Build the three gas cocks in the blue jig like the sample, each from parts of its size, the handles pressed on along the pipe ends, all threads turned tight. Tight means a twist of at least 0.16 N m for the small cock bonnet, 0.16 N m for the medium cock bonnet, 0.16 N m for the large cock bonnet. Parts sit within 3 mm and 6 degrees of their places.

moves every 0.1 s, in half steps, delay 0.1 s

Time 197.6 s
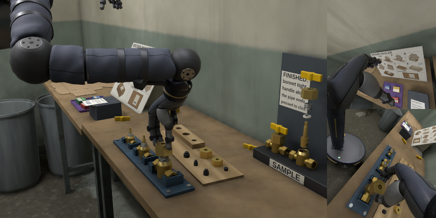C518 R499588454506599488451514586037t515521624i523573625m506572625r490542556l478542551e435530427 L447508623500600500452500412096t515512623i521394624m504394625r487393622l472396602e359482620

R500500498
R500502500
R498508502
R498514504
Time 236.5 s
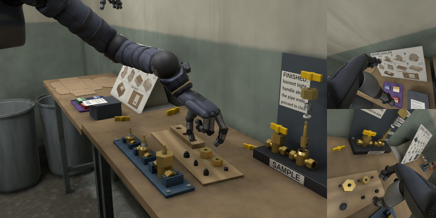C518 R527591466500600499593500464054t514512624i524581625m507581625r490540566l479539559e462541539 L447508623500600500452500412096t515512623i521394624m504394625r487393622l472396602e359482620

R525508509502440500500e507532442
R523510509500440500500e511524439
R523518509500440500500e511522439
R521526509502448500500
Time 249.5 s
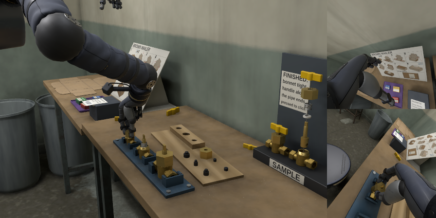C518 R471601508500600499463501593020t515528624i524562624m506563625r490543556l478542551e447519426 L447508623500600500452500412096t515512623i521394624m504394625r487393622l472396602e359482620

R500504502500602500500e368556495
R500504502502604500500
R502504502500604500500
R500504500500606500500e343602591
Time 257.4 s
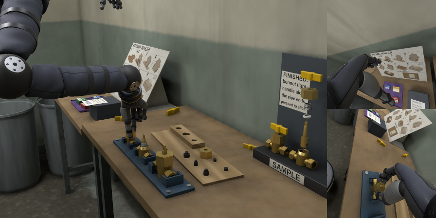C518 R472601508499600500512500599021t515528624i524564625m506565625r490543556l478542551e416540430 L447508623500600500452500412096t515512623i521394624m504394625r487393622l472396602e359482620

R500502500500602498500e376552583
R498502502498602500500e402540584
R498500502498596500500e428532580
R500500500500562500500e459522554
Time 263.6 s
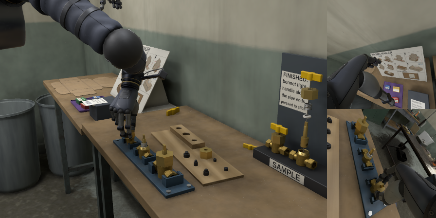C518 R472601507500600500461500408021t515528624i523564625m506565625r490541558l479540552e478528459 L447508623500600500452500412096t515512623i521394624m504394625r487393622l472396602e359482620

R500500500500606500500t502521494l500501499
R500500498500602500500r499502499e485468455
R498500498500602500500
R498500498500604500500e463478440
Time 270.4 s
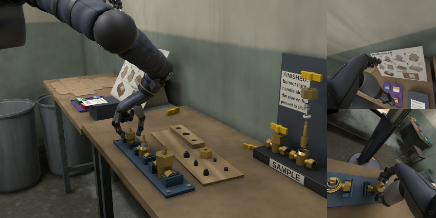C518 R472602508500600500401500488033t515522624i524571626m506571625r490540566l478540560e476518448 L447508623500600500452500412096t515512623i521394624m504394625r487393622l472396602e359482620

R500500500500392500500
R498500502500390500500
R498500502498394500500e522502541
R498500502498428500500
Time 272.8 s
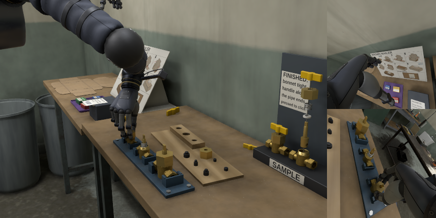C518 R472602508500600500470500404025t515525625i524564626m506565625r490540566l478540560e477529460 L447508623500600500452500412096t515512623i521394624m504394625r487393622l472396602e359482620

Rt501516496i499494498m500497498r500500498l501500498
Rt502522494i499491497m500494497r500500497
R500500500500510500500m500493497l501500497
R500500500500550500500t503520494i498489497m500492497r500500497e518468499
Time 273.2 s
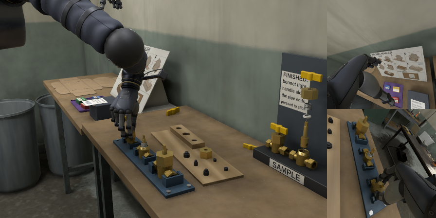C518 R472602508500600500470500405022t515528624i524564626m506565625r490540564l479540558e477529460 L447508623500600500452500412096t515512623i521394624m504394625r487393622l472396602e359482620

R500500498500590500500r500500497l501500498e521452489
R502500498500610500500m499492497l501500498
R500500498500612502500t505521493i498488496m499491496r500500497l500500498
R500500498500612500500l500500498
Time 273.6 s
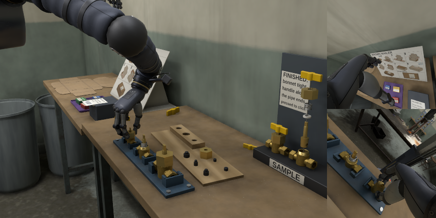C518 R472602508500600500418500443020t513529624i524564626m506564625r490540561l479540555e480522457 L447508624500600500452500412096t515512623i521394624m504394625r487393622l472396602e359482620

R498500500500612500500i498487496m500492497r500501497l500500498e475464443
R498500502502612500500t506521493l500501498e444494429
R498500500502612500500
R498500498500612500500
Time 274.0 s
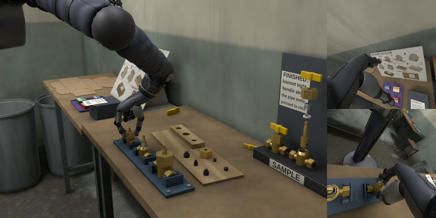C518 R472602508500600500403500523019t514529624i525564626m506563624r490541558l478540552e474517445 L447508623500600500452500412096t515512623i521394624m504394625r487393622l472396602e359482620

R498500498500612500500r500501499l500501499e398514430
R498500498500612500500e398506438
R498500498500612500500
R498500498500608498500t506521493i497486495r499501499
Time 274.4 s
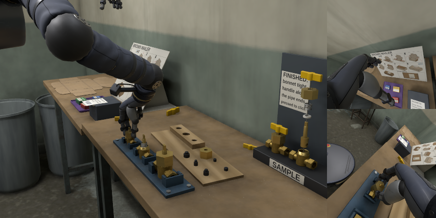C518 R472602508500600500452500588019t514530624i525564626m506563624r490542557l478541551e453519429 L447508623500600500452500412096t515512623i521394624m504394625r487393622l472396602e359482620

R498500498500604498500
R498500500500602500500e371550491
R498500500502602500500
R496500500500602498500
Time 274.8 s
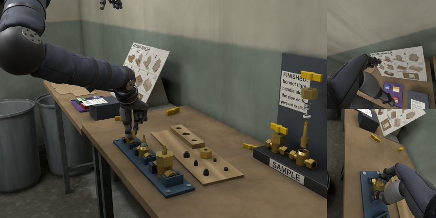C518 R473602508499600500527500596019t514530624i525564626m506563624r489542556l478542551e430525423 L447508623500600500452500412096t515512623i521394624m504394625r487393622l472396602e359482620

R496500502498602500500e338600585
R498500502500606500500e375578593
R498500502500610500500e405566597
R500500502500586500500e442550581
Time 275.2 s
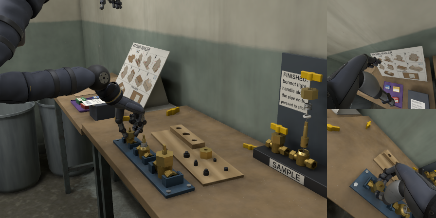C518 R472602508499600500587500550019t514530624i525564626m506563624r489542556l478542551e397544437 L447508623500600500452500412096t515512623i521394624m504394625r487393622l472396602e359482620

R500500502500544498500e476524541
hold
hold
hold
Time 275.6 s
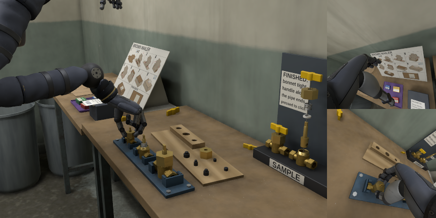C518 R472602508500600500598500522019t514530624i525564626m506563624r489542556l478542551e389551447 L447508623500600500452500412096t515512623i521394624m504394625r487393622l472396602e359482620

Rt503511498i498493498m500497499
Rt499500500i500499500m500499500
Rt500499500i500501500m500502500
Rt501498500i500503500m500503500
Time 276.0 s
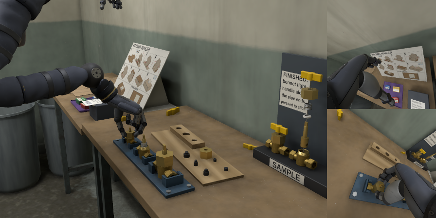C518 R472602508500600500598500522021t513528624i525565626m505563625r489542556l478542551e389551447 L447508623500600500452500412096t515512623i521394624m504394625r487393622l472396602e359482620

Rt501497500i500504500m500504500
Rt501496500i500506500m500506500r500499502l500500501
Rt501496500i500504500m501506501r501497503l500499504
Rt501498500m501503501r500498506l500499503
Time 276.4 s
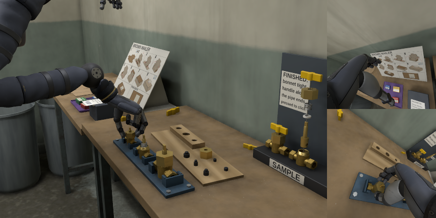C518 R472602508500600500598500522031t514524624i525570626m505569625r490542557l478541552e389551447 L447508623500600500452500412096t515512623i521394624m504394625r487393622l472396602e359482620

Rr500499504l501498505
Ri499499500r500500503l501500503
R500498500500476500500r500500502
R500500500500432500500r500500502l500500502
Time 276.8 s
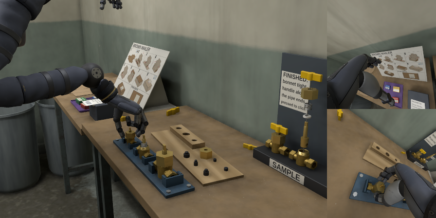C518 R472602508500600500597500524033t515523624i524571626m506571626r490540562l478540557e389551447 L447508623500600500452500412096t515512623i521394624m504394625r487393622l472396602e359482620

R498502498498402502500r500500502e621406377
R498502498500394502500r500500502e627406407
R502500500502398502500r500500502e629414437
R502498502502406500500l501500501e626422461
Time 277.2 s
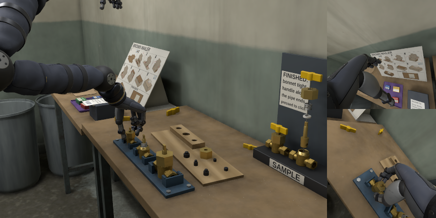C518 R472602508500600499558501581033t515523624i524570626m506571626r490540565l478540559e411535427 L447508623500600500452500412096t515512623i521394624m504394625r487393622l472396602e359482620

R500496502502414500500e617434481
R500498502502446500500l501499501
R502498500502480500500
hold
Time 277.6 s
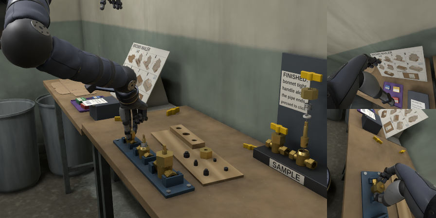C518 R472602508500600500511500599033t515523624i524570626m506571626r490540566l479539560e434521422 L447508623500600500452500412096t515512623i521394624m504394625r487393622l472396602e359482620

hold
hold
hold
R500500502
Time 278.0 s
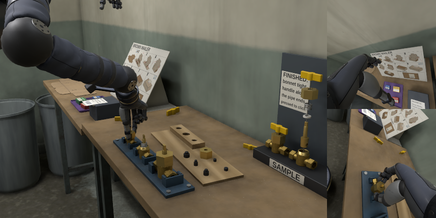C518 R472602508500600500511500599033t515523624i524570626m506571626r490540566l479539560e435521422 L447508623500600500452500412096t515512623i521394624m504394625r487393622l472396602e359482620

R500500502
R498500502
hold
hold
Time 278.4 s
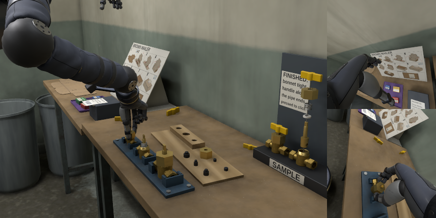C518 R472602508500600500511500599033t515523624i524570626m506571626r490540566l479539560e435521422 L447508623500600500452500412096t515512623i521394624m504394625r487393622l472396602e359482620

hold
Re490508501
Re472526506
Re459542512
Re455544515
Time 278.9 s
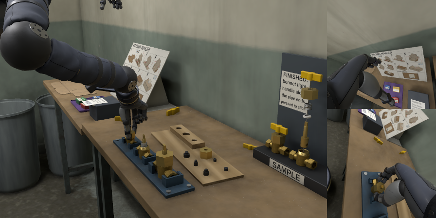C518 R472602508500600500511500599033t515523624i524570626m506571626r490540566l479539560e432523423 L447508623500600500452500412096t515512623i521394624m504394625r487393622l472396602e359482620

Re469532512
hold
hold
hold
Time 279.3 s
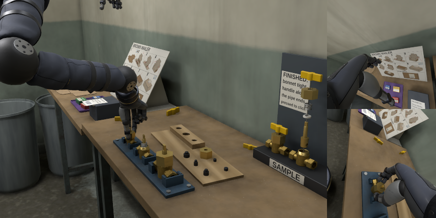C518 R472602508500600500511500599033t515523624i524570626m506571626r490540566l479539560e425530425 L447508623500600500452500412096t515512623i521394624m504394625r487393622l472396602e359482620

Rt500505500i500493500m500494500
hold
Rt500505500i500493499m500494499
Rt500499500i500495500m500494500
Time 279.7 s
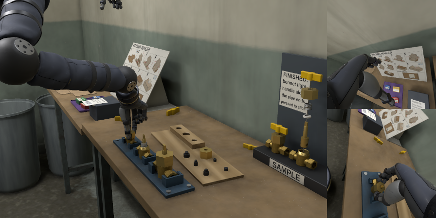C518 R472602508500600500511500599026t515526624i524566626m506566626r490540566l479539560e426530425 L447508623500600500452500412096t515512623i521394624m504394625r487393622l472396602e359482620

Rt500505499i500496499m500497499
Rt501514497i499493498m500494498r500501498l500500498
Rt502523493i498491496m499492496r500500497
Rt502523493i498490497m499491496l501500497
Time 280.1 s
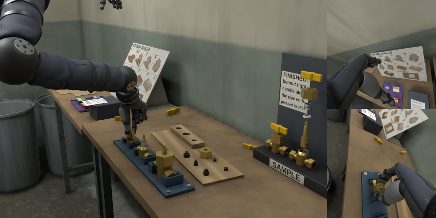C518 R472602508500600500511500599023t515525625i524563626m507564626r490540566l479539559e426530425 L447508623500600500452500412096t515512623i521394624m504394625r487393622l472396602e359482620

R500500500500522500500t502523493i498488497m499490496r500500497
R500500500500560500500i499487496r500500497l501501497e407546525
R498498500500584500500r500500497e359578560
R498498500498594500500m500489496r500500497l500500498
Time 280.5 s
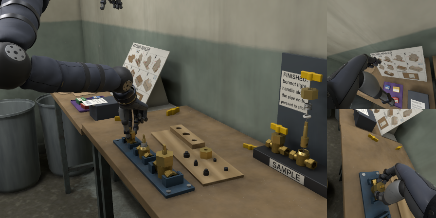C518 R472602508500600500531500595021t515528624i524563626m506564625r490540562l479539556e417534427 L447508623500600500452500412096t515512623i521394624m504394625r487393622l472396602e359482620

R500500500498574500500i497490497r500501497l500500498e392562582
R500500500500536498500
Rt502518495i497492498m500490496r500501498l500501498
Rt502516495m500491496r500501498l500501498
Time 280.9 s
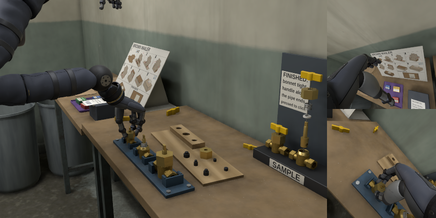C518 R472602508500600500573500568020t515528624i524562626m506564626r490541558l479540553e394547441 L446508624500600500452500412096t515512623i521394624m504394625r487393622l472396602e359482620

Rt502515496i499493498
Rt501516495i499492497r499501499l500501499
Rt500513497i499493498m500493498
Rt500504499i499498499m500497499r500500501
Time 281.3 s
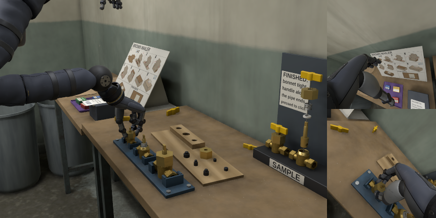C518 R472602508500600500573500568020t516528624i524562626m506564625r490541557l478541551e393547441 L447508623500600500452500412096t515512623i521394624m504394625r487393622l472396602e359482620

Rt500499500i499501500m500501500r501500500l500499501
Rt500498500i499503500m500502500
Rt500497500i500503500m500503500
Rt500496500i500504500m500504500
Rt500496500i500508500m500505500r499499504l500500503
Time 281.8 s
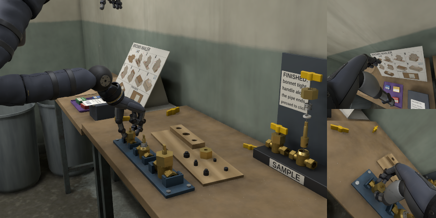C518 R472602508500600500573500568025t516526624i524565626m506567626r491542557l478540552e393547441 L447508623500600500452500412096t515512623i521394624m504394625r487393622l472396602e359482620

Rt500498500i500506500m500503500
Ri500503500r499499507
Rl501498503
R500498500500494500500i500499500r500500504l501498503
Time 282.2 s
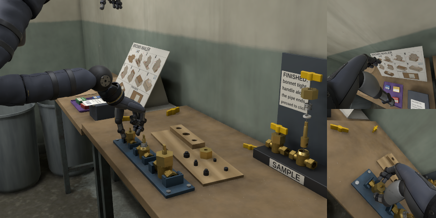C518 R472602508500600500573500568034t515522624i524572626m506571626r490541560l478540555e393547441 L447508623500600500452500412096t515512623i521394624m504394625r487393622l472396602e359482620

R500498500500466500500l501499503
R500500500500436500500r500500502
R502502498500422502500e634424420
R504502498500418502500l500501501e610454460
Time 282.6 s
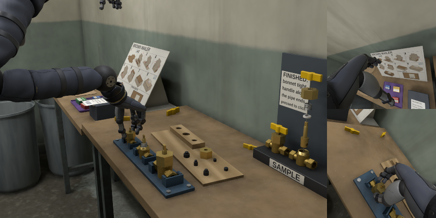C518 R472602508501600500554500584034t515522624i524571626m506571626r490540565l479538558e406540431 L446508624500600500452500412096t515512623i521394624m504394625r487393622l472396602e359482620

R504500500500418500500e574492496
R500498502500424500500e563502509
R498496504502452500500
R498498500
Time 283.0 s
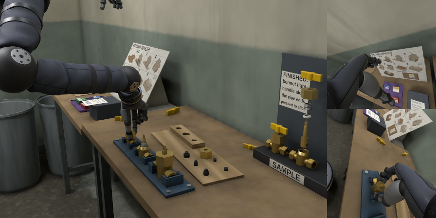C518 R473602508500600499504501600034t515522624i524571626m506571626r490540566l479539559e425535428 L447508623500600500452500412096t515512623i521394624m504394625r487393622l472396602e359482620

R498500498500498500500
hold
hold
hold
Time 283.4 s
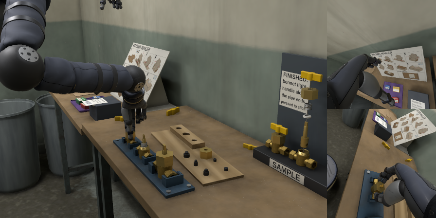C518 R472602508500600500490500600034t515522624i524571626m506571626r490540566l479539559e427534428 L447508623500600500452500412096t515512623i521394624m504394625r487393622l472396602e359482620

R500500502500494500500
R500500500500460500500
R500500500500426500500
R502500500500412500500
